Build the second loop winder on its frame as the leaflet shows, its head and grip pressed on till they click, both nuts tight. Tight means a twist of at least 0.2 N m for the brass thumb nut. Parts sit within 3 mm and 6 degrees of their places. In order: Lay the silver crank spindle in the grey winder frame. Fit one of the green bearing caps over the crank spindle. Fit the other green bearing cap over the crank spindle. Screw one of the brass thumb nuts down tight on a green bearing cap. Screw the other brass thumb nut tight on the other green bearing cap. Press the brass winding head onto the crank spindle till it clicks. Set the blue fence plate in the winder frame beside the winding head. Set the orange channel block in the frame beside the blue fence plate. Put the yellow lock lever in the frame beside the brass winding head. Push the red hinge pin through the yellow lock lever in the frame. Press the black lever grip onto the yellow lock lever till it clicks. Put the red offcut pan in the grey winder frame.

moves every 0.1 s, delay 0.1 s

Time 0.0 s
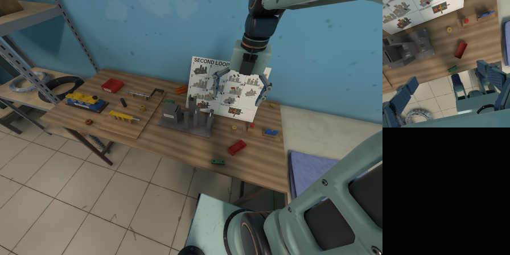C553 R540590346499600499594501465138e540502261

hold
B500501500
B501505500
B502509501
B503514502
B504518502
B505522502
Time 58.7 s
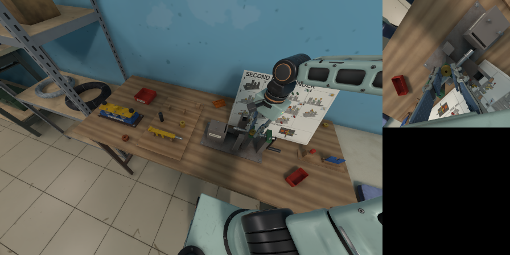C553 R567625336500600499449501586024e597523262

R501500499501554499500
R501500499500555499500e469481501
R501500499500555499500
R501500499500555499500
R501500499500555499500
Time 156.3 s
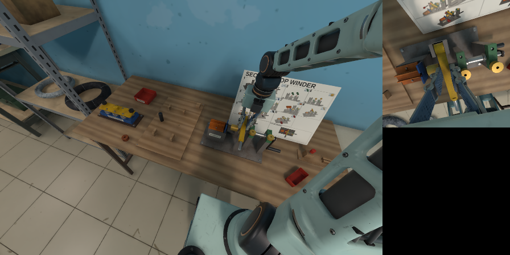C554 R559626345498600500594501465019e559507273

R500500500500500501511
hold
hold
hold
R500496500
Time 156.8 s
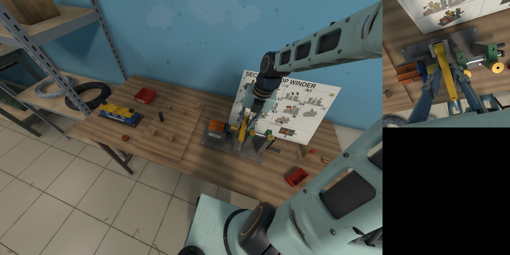C553 R559626345498600500594502465031e559507272

R500488500
R503480499500501500500
R507475498501504502500
R518477495502509504500
R534483490502515507500
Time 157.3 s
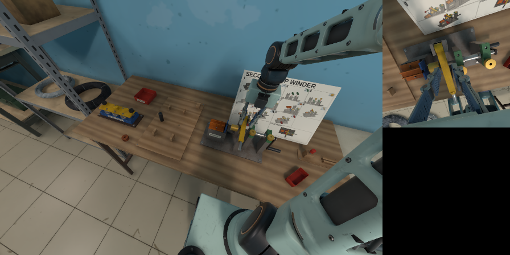C554 R560618345496600501593504463031e557505268

R547491486502521510510
R555498485503525512500e519502491
R557503484502528514500
R557507483500530516500
R557510483499531518500
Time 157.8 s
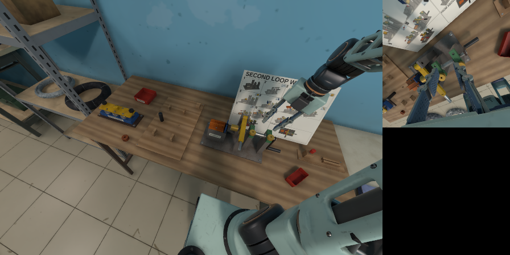C553 R585614338479597511567522430041e563505262

R556513484498531519500
R555514484496530520500
R555516484494529521500
R556517484493528521500e556538498
R555519485492527521500
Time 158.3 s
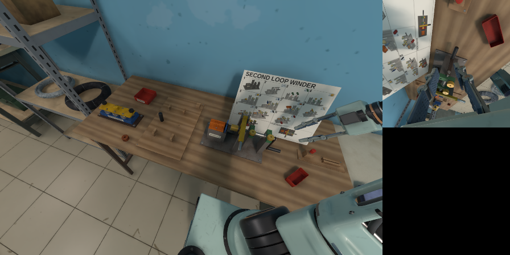C553 R616620329454585525506531405041e590518262

R554521485491524521500
R552522486491521520500
R545522488492517517500
R536521491494513513500
R523518496496508508500
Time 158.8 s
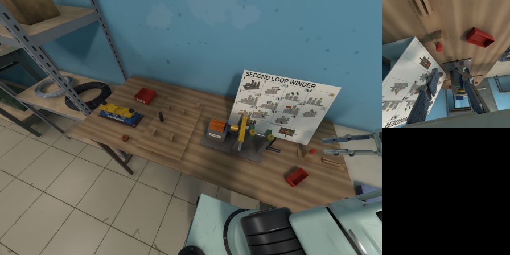C553 R645631321437568536458508410041e617546262

R511514500497504504500
R504509502498502502500
hold
R500500500
hold
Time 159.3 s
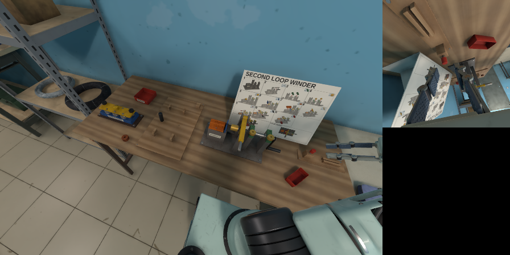C554 R652638320433564538450499414041e623559264

hold
R498503502
R495506504501500500500
R492509506
R490511508501501500500
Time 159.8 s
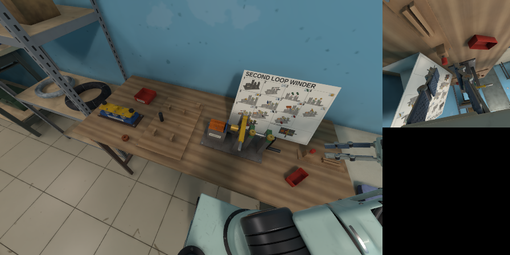C554 R651639320433564538450500414041e623559264

R489513508
R490514506501500500500
R492512505
R494508504
R497503502
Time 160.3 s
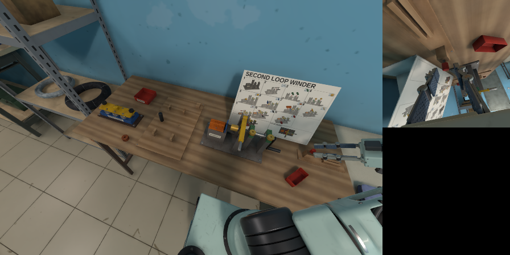C553 R645646324433563540449501414041e623558265

hold
hold
R500500500500500500460
hold
hold
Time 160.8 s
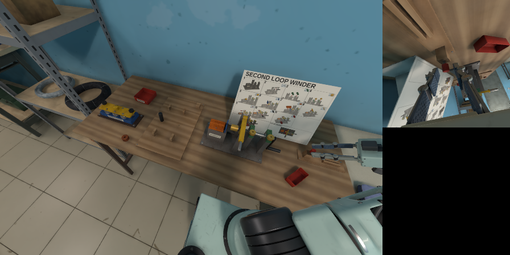C553 R645647325434563540449501414034e622558265

hold
hold
hold
hold
hold
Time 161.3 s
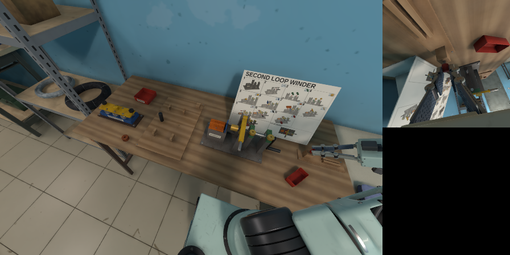C553 R645647325434563540449501414016e622558265

R500492500
R500482500
R500471500
R499466501500500499500
R489466504498499496500
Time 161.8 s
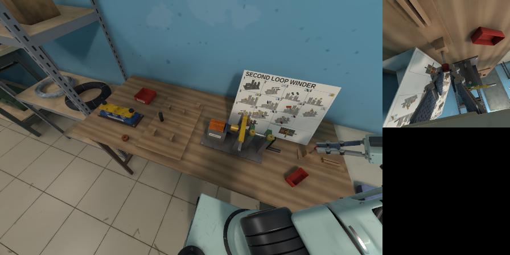C553 R645637325434564540449501414016e621554264

R477469509497499493500
R464473514495499489500e461446501
R456475517494499485500
R452477519493499483500
R451480520492499482500
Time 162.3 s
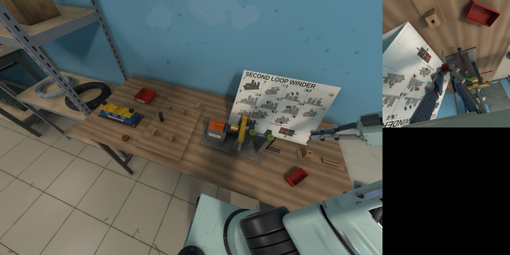C553 R627622331448579534451504413016e603529265

R452483519492498482500
R450483520492498481500
R450485521491498480500
R450487521490498479500
R450488521491499479500
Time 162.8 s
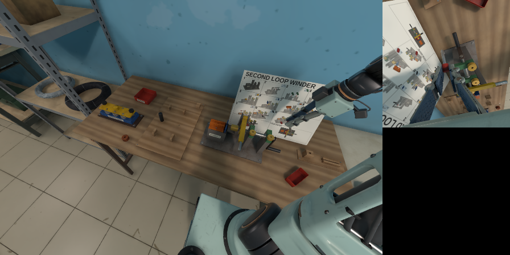C553 R600614342481597517455507411016e569508268

R449490521491499480500
R448492521490499480500
R449494521490499480500
R448497521491498481500e488509531
R448501521491499481500
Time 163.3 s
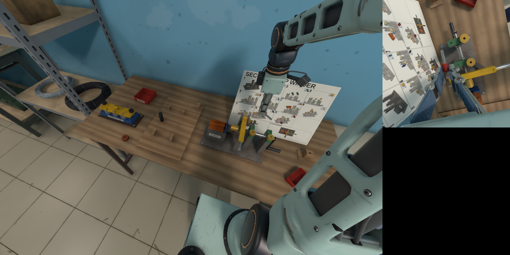C553 R572609354520598498461506408016e552506273

R449506521491499482500
R449510520491499483500
R456517517492499485500
R465523513494499487500
R477527509495500490500
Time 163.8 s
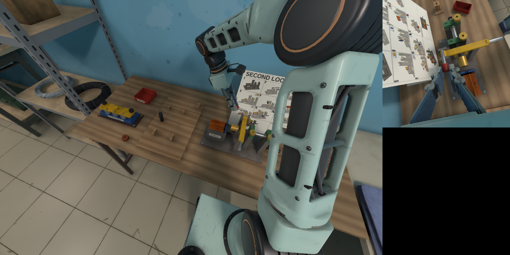C554 R546614364550585483465502406016e541518298

R486529506496500492500
R495526502497499495500e492520520
R500520500498499497500
R502510499499500498500
hold
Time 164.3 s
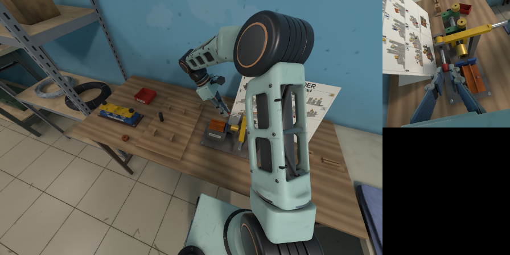C554 R541627366560577478465500406016e533531312

hold
R500500500
R500500501
R500499502
R501498502
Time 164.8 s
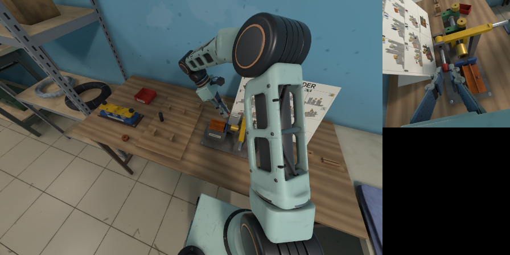C554 R541628366560577478465500406016e533531313

R502498501
R504499499
R505500498
R506500498
R505500498
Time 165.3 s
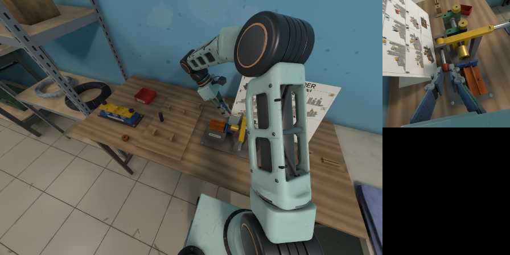C553 R543627366560577478465500406016e533531313

R505500498
R505500498
R505500498
R505500498
R505500499
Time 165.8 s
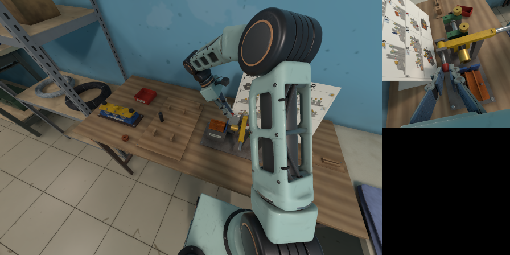C553 R546627365560577478465500406016e535530312

R505500499
R505500498
R505500498500499500500
R505500498
R505500499
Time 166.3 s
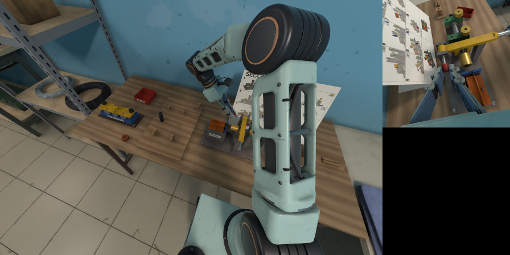C553 R548627364560577478466500406016e536528311

R505500499
R505500499
R506500498
R506500498
R505500499
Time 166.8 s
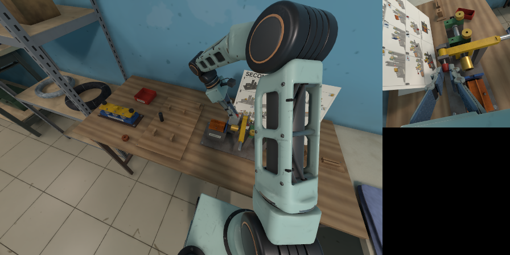C553 R551627363560577478466500406016e537527310

R505500499
R505500499
R506500498
R505500499
R503500499
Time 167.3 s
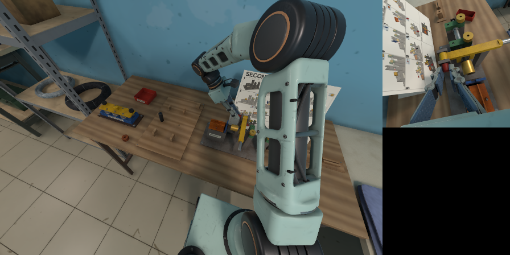C553 R554627362560577478466500406016e538526309

hold
hold
R500500500500500500500
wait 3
R501500500500500500514
hold
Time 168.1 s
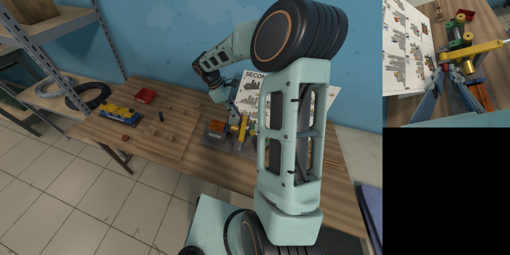C553 R554627362560577478466500406017e538526308

R500500500
hold
R498497500
R496489502
R494479503500500499500
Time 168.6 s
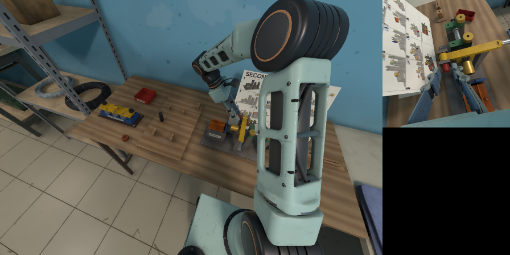C554 R554626362560577478466500406030e538526308

R495471502
R497470500
R499477500
R500486500
R501494500
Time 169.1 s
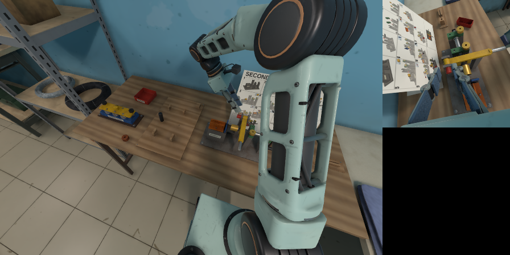C553 R552612363560577478466500406030e537522304

hold
hold
hold
B499499500
B495495500
B490489500
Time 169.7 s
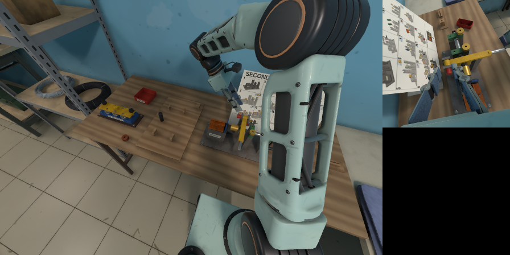C554 R552612363560577478466500406030e537522303

B483483500
B478477499
B474472499
B470468499
B468467500
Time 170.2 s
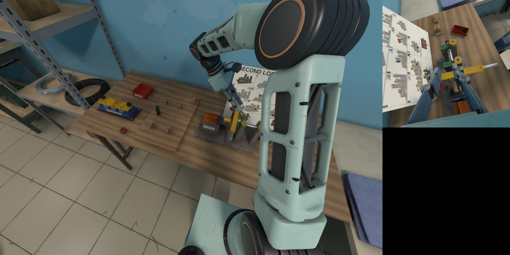C554 R552612363561576478466500406030e536522305

B467466500
B468467499
B469468499
B472471499
B476475499
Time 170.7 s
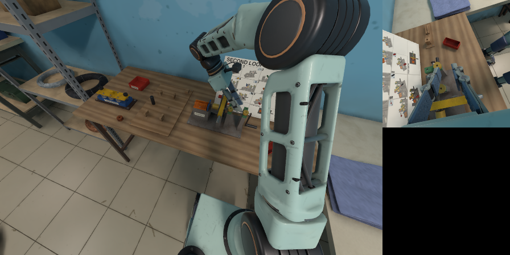C553 R552612363560577478466500406030e536522306

B480479500
B486485500
B492492500
hold
hold
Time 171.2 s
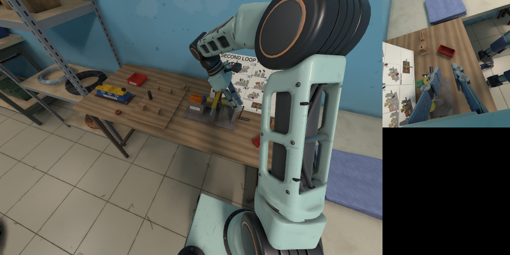C553 R552612363560577478466500406030e537522304

hold
hold
hold
R492501503500498501500
R482503508500495503500
R470505513499490506500
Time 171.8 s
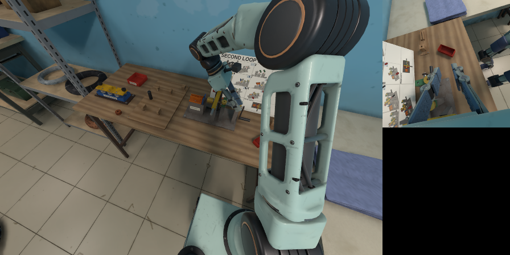C553 R551612363560577479467500406030e536522304

R461507517499486508500
R454508520499482510500
R448508522499478511515
R446508523500474512500e496503502
R445510523502471511500e498502501
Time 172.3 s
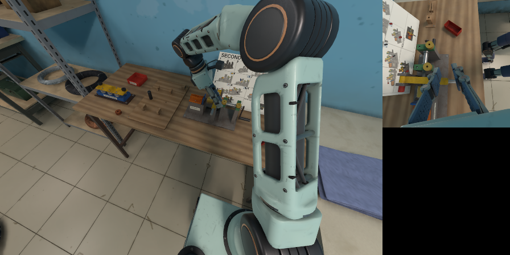C553 R529615373551586494495495400032e532524306

R448509524503470510500e497500500
R446509524504468509500e496500500
R447510524506467506500e496500500
R447511523508467504500e496502501
R446511523509466503500
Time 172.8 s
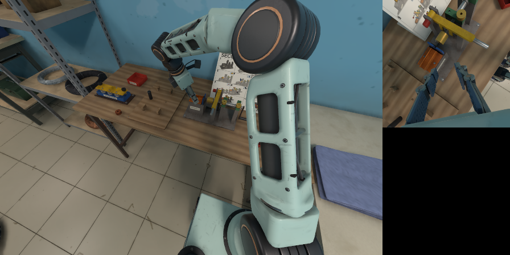C553 R500621386532592523551504414045e529526307

R447511524510466501500
R447511525512468499500
R447513524514469497500
R448514524515471495500
R448514524515473494500e478518510
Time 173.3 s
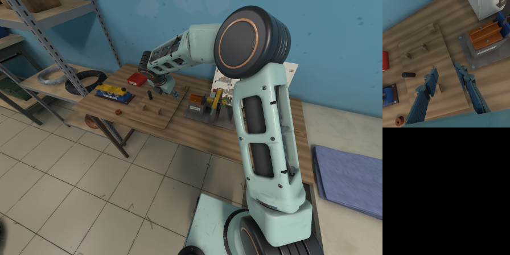C554 R470627400509584553591515462045e523530310

R448514526515475493500
R450515526515478493500
R454515525514482493500
R461515523512486494500
R474513518508491496500
